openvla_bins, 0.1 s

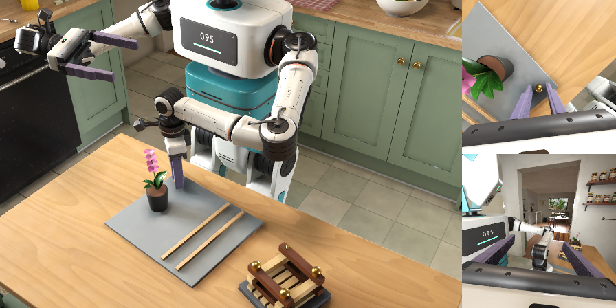R -269 -232 1228, 96 22 -18, -28 69 -67, 128. L -151 71 1417, 1 79 62, -26 -60 76, 36. Base. Camera 952, -1 -79 -61

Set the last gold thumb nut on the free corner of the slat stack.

128 128 128 128 128 128 255 128 128 128 128 128 128 72 128 128 128
